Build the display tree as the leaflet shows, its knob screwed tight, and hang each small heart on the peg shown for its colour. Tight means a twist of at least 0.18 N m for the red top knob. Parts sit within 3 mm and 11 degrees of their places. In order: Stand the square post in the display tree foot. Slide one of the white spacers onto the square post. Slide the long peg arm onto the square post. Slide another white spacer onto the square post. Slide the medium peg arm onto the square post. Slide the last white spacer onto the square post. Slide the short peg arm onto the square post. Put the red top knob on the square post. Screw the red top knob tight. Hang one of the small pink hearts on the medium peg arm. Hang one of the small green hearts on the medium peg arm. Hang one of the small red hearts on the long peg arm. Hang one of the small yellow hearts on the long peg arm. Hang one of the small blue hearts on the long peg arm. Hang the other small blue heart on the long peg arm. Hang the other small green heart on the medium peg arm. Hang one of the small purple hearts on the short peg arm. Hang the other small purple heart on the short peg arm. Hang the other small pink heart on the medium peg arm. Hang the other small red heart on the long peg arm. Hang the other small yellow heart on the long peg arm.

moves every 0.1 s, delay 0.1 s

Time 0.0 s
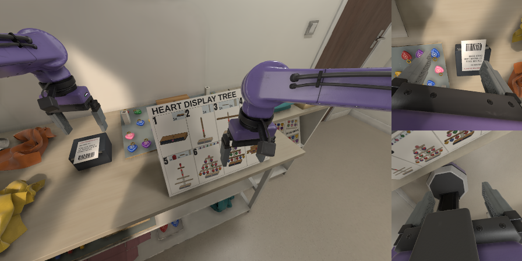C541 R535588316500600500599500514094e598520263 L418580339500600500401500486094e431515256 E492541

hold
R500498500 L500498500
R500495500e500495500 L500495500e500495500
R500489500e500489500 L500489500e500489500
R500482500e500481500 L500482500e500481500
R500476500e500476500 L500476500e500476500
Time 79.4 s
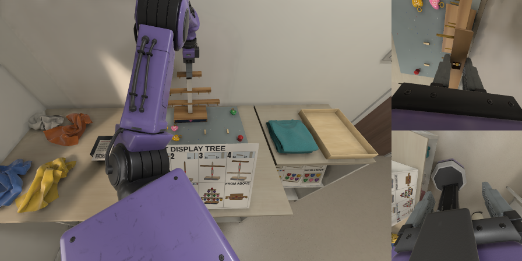C552 R597584237500600500554500416094e575516157 L495607417500600500495500600025e487528337 E557552

hold
hold
hold
hold
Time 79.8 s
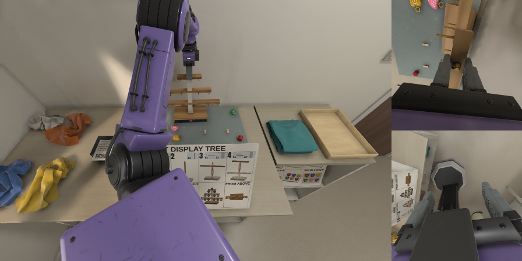C552 R597584237500600500554500416094e575516157 L495609417500600500495500600025e487529338 E557552

hold
L500501500499500500514
hold
hold
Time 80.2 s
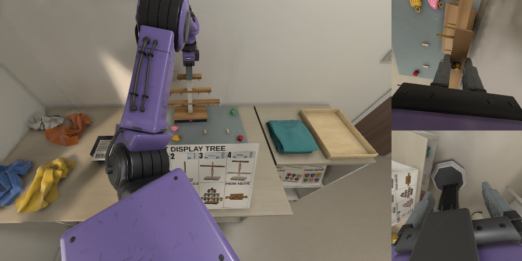C552 R597584237500600500554500416094e575516157 L495610417500600500495500600039e487529338 E557552

hold
hold
hold
hold
L502485496
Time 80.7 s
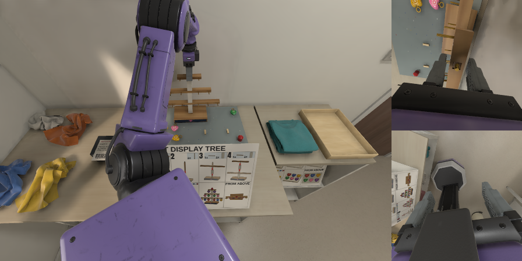C552 R597584237500600500554500416094e575516157 L495610417500600499495501600039e487529338 E557552

L507471490500502500500
L522469476501514500500e506476475
L537481464501528500500e510475470
L549500456500539500500e512479472
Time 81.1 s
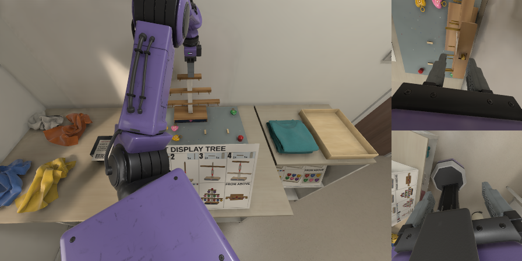C552 R597584236500600500554500416094e575516156 L501602411500600500508500600039e489522331 E557551

L555514457500544500500e511486479
L556526461499544500500e512493487
L555533464499543500500
L553538466499541500500
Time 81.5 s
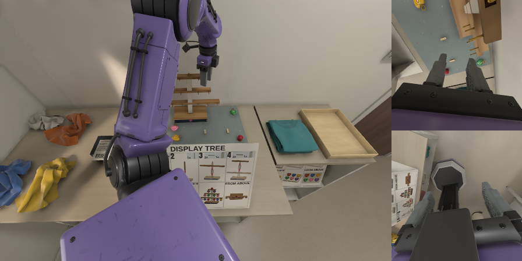C552 R597584237500600500554500416094e575516157 L519608397500600500555500583039e493519325 E557552

L552541467500540499500
L551543468500539499500
L550545470500539499500
L548548471500538500500
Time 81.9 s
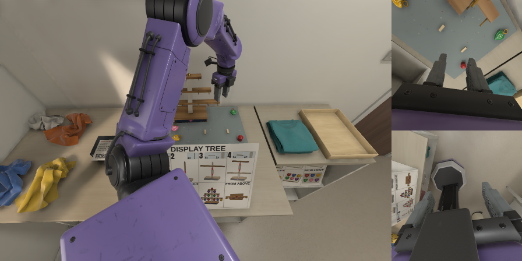C552 R597584237500600500554500416094e575516157 L536622387500600500587500550039e498522327 E557552

L547550473500537499500
L545553474500535499500e529528510
L544554475500535499500
L541556476500534499500
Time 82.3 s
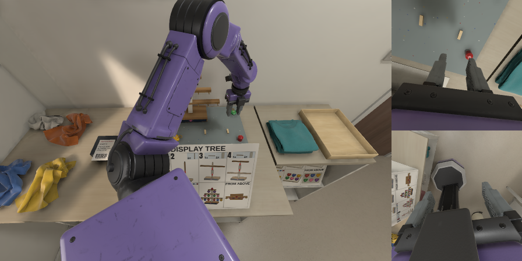C552 R597584237500600500554500416094e575516157 L551640378500600500600500510039e508531330 E557552

L538556478501532499500
L530554483501524499500
L522547488501514499500
L513532494500506499500
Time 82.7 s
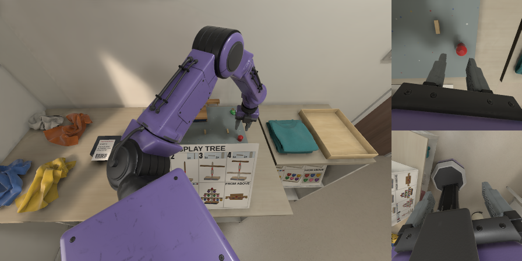C552 R597584237500600500554500416094e575516157 L562658371500600500598500479039e516544333 E557552

hold
hold
hold
hold
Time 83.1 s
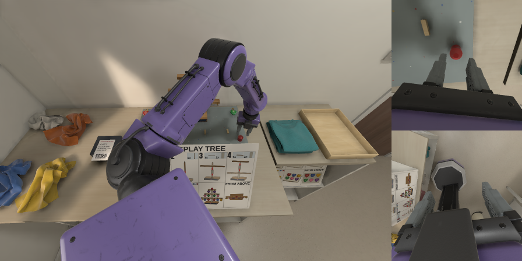C552 R597584237500600500554500416094e575516157 L564662370500600500597500477039e518547334 E557552

hold
L499512501500500500506
L499524502
L499531501
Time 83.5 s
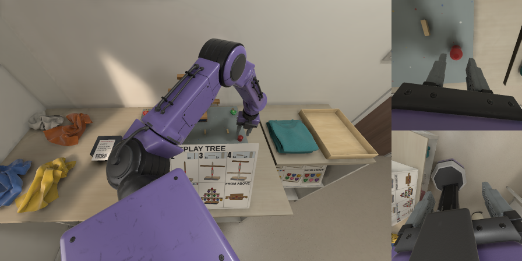C552 R597584237500600500554500416094e575516157 L564665371500600500597500477039e518549335 E557552

L500529502500499500500
L500524500
L500519500
L500512499
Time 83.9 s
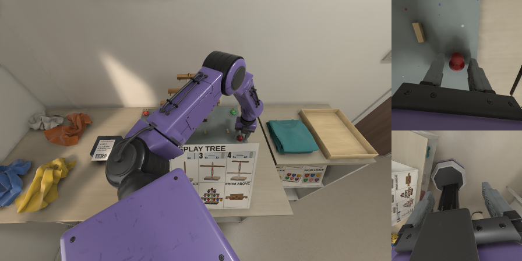C552 R597584237500600500554500416094e575516156 L564674371500600500598500478045e520556336 E557552

hold
hold
hold
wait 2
L500500500500500500460
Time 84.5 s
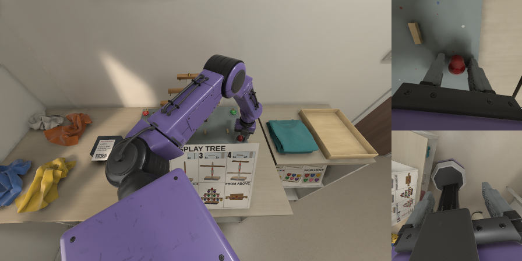C552 R597584237500600500554500416094e575516157 L564675371500600500598500478045e521557336 E557552

L500500500500500500460
L500500500500500500471
hold
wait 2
L498486500500494500500
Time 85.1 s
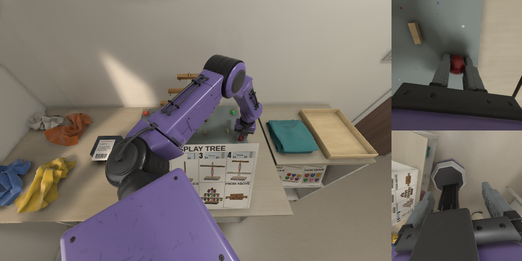C552 R597584237500600500554500416094e575516157 L564675371500600500598500478027e521557336 E557552

L494472500500486500500
L484454500500472500500e492456486
L472444499500461501500e487447482
L461438503500454501500e481443479
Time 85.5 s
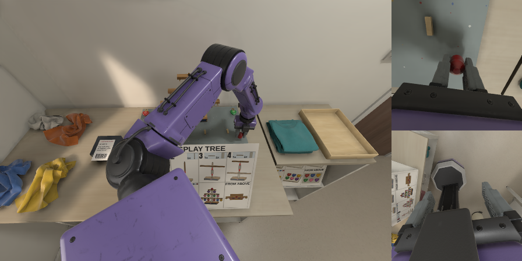C552 R597584236500600500554500416094e575516156 L560663371501600500600499503027e518546333 E557552

L455437506500453501500
L451440512499454501500
L450442516499455501500
L449444521499457501500
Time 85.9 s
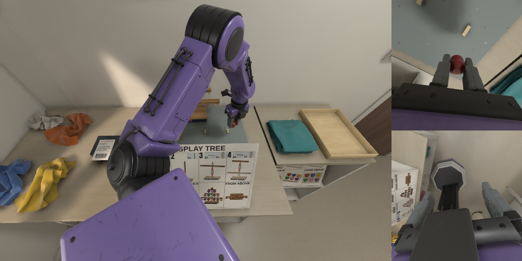C552 R597584237500600500554500416094e575516157 L545643374500600501584499554027e509528326 E557552

L449444524499458500500
L449446527500458500500
L450447531500458500500e482481488
L450450535500459501500e486488492
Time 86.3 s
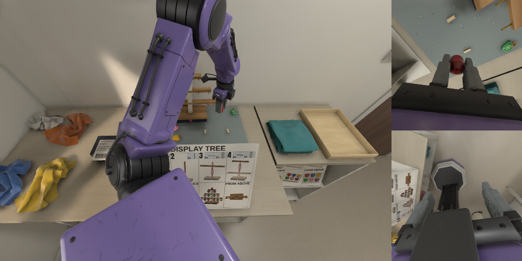C552 R597584237500600500554500416094e575516157 L528625383501600501549499587027e500519321 E557552

L451451539499460501500e488493498
L452453542499459501500
L453456545500459501500
L455460548500458500500
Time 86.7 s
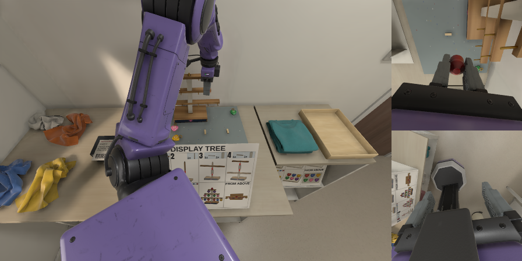C552 R597584237500600500554500416094e575516157 L512609396500600500504500600027e495518322 E557552

L458464550500458500500
L464473547500458500500
L473483542500461501500
L484492528501472501500
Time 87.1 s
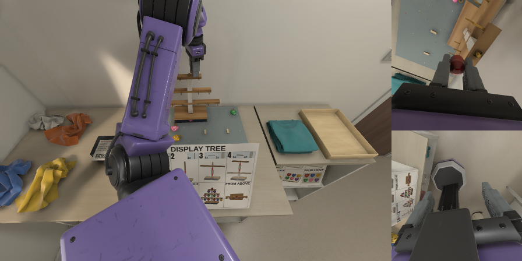C552 R597584237500600500554500416094e575516156 L499598412500600500457501590027e492523331 E557552

hold
L498499504
hold
hold
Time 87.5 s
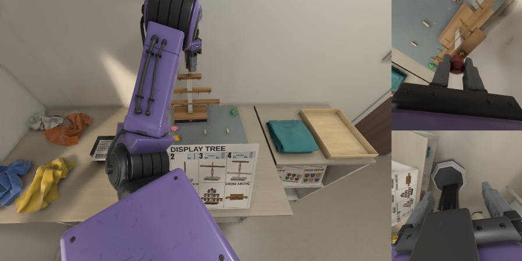C552 R597584237500600500554500416094e575516157 L497598415500600500446499584027e492525333 E557552

hold
L496505503
L493510505
L492514505
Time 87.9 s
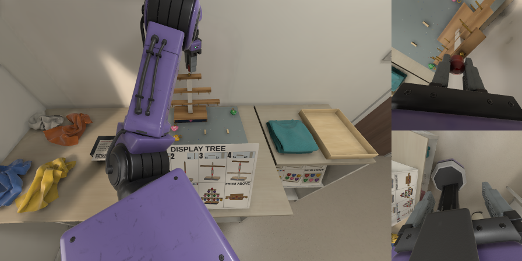C552 R597584237500600500554500416094e575516157 L496599416500600500446500584027e492526334 E557552

L494514504
L496513502500502500500
L499511501500506500500
L500508500500522500500e498502502
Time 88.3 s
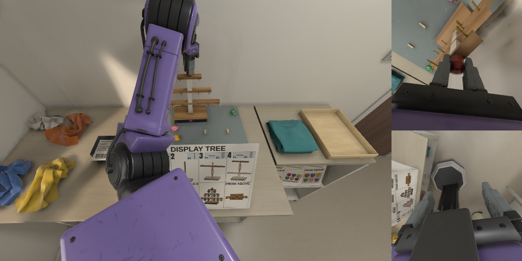C552 R597584237500600500554500416094e575516157 L495604417500600500448500585027e491528336 E557552

L500504500500538500500e494500501
L500502500500552500500
L500502500500557500500
L500502500500559500500
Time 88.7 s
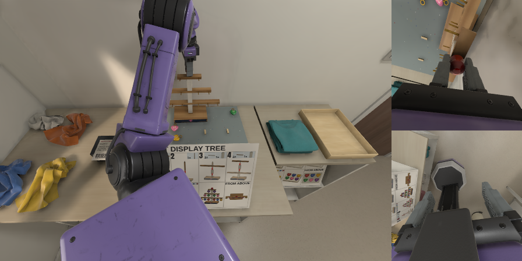C552 R597584237500600500554500416094e575516157 L495604417500600501495499600027e488527337 E557552

L500502500500559500500
L500502500500559500500
L500502500500555500500
L500502500500540500500
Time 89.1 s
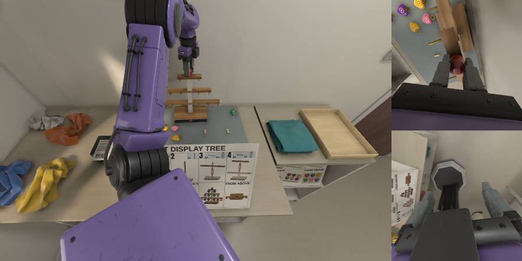C552 R597584237500600500554500416094e575516157 L495604417500600501558499581027e481527337 E557552

hold
hold
hold
hold
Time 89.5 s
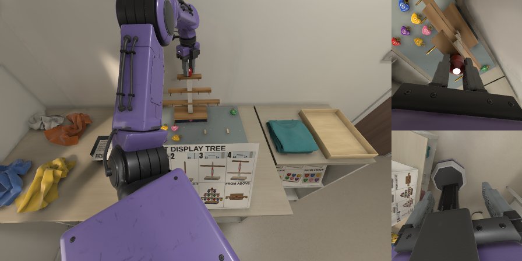C552 R597584237500600500554500416094e575516157 L495604417500600501572499569027e479527338 E557552

L500502500500500500514
L500502500500500500509
hold
hold
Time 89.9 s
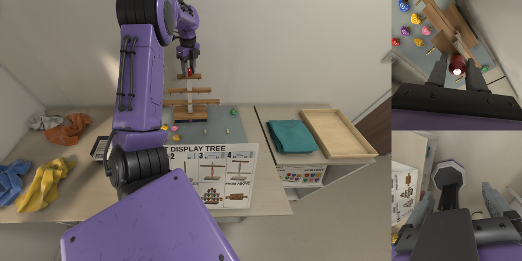C552 R597584236500600500554500416094e575516156 L495605417500600501572500569036e479527337 E557552

L500499500500496500500
L500499500500476500500e512500499
L500500500500452500500
L500500500500433500500
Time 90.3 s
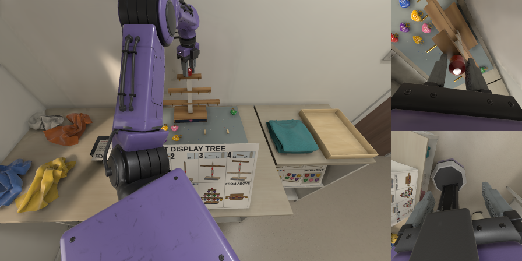C552 R597584237500600500554500416094e575516157 L495605417500600501556499583036e482527337 E557552

L501500500500425500500
L500500500500424500500
L500499500500423500500
L500499500500424499500e522505498
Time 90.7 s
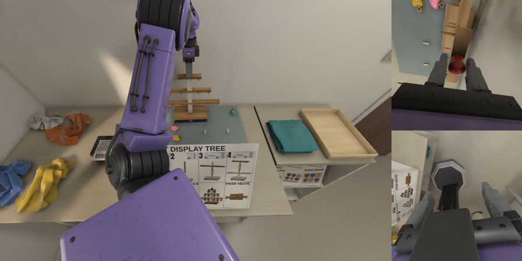C552 R597584237500600500554500416094e575516157 L495605417499600501472499596036e489528336 E557552

L500499500500423499500
L500500500500424499500
L500500499500423500500
L500500499500424500500e517508499
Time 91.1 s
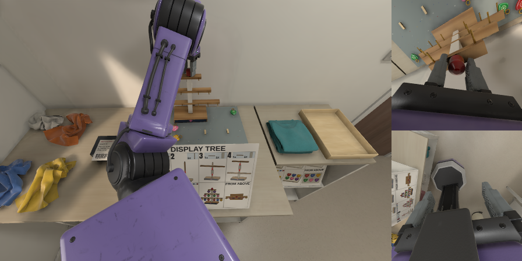C552 R597584237500600500554500416094e575516157 L495605417500600500408500539036e496529335 E557552

L500500500500423500500
L500500500500424499500
L500500500500423499500
L500500500500423499500e513507499
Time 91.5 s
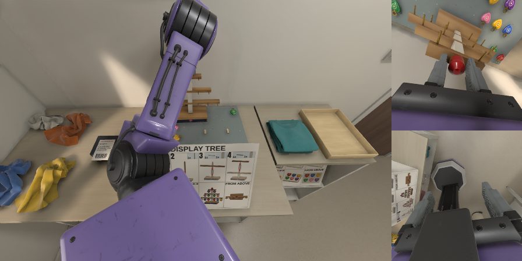C552 R597584237500600500554500416094e575516157 L495604417500600500412500453036e501532335 E557552

L500500500500423500500
L500499500500424500500
L500500500500424500500
L500499500500424500500e510507499
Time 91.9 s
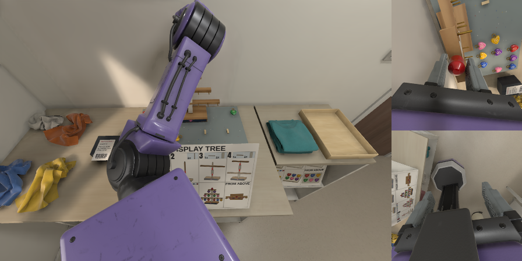C552 R597584237500600500554500416094e575516157 L495604417500600500480500402036e504534335 E557552

L500500500500427500500
L500500500500448500500
L500500500500472500500
hold
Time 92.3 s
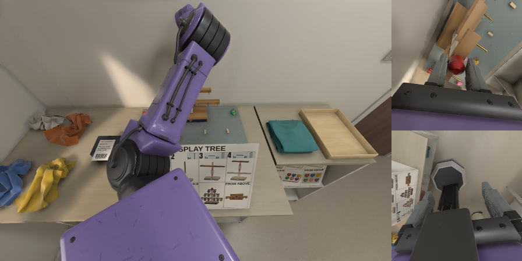C552 R597584237500600500554500416094e575516157 L495605417500600500545500411036e507536335 E557552

hold
hold
L500500500501500500484
hold
hold
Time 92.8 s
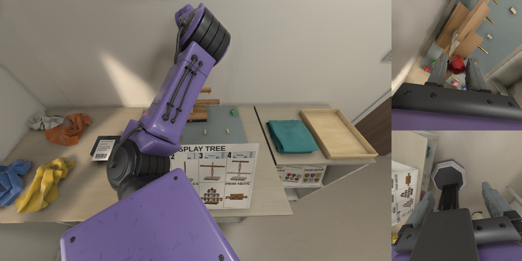C552 R597584237500600500554500416094e575516157 L495605417500600500547501412028e507536335 E557552

L500500500500500500500
L500500500500504500500
L500500500500525500500
L500500499500549500504e496497500
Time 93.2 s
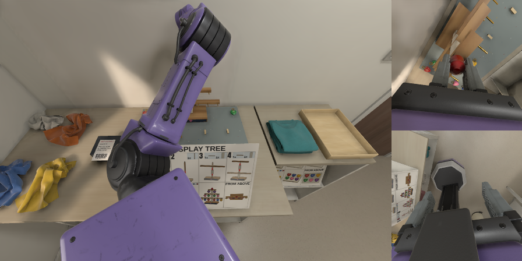C552 R597584237500600500554500416094e575516157 L495605417500600501541501409028e507536335 E557552

L500500499500567500500
L500500500500574500500
L500500500500576501500e491494501
L500500500500577501500
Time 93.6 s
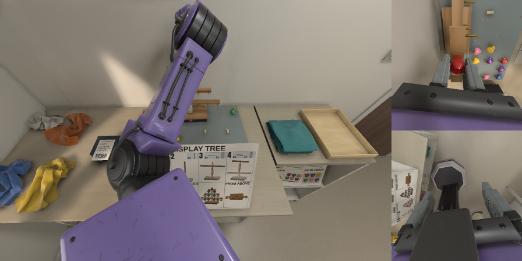C552 R597584237500600500554500416094e575516157 L495604417500600501463501407028e504533335 E557552

L500500500500577501500
L500500500499577500500e489494501
L500500500499577500500
L500500500499577501500
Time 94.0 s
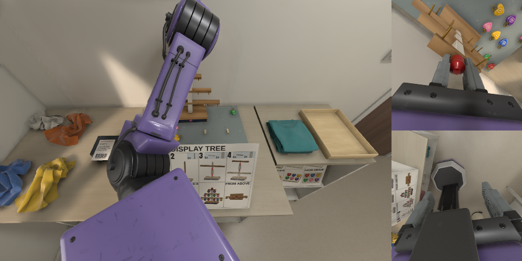C552 R597584237500600500554500416094e575516157 L495605417500600500404500471028e500531335 E557552

L500500500500576501500
L499500499500576501500e486494500
L500500499500577500500
L500500500500577500500
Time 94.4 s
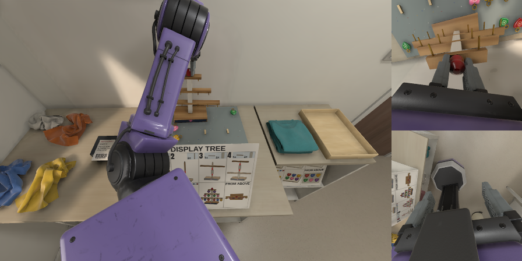C552 R597584237500600500554500416094e575516157 L495604417500600500417500555028e495529335 E557552

L500500500500577500500
L500500500500577500500e482495502
L500500500500577500500
L500500500500576500500
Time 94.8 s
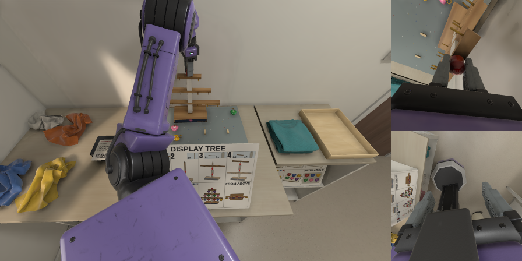C552 R597584237500600500554500416094e575516157 L495604417500600500491500600028e489527336 E557552

L500500500500576500500
L500500500500572500500
L500500500500552500500
L500500500500528500500
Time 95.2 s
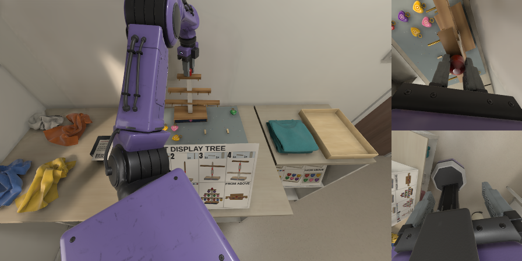C552 R597584237500600500554500416094e575516157 L495605417500600500566500575028e481527337 E557552

hold
hold
hold
hold
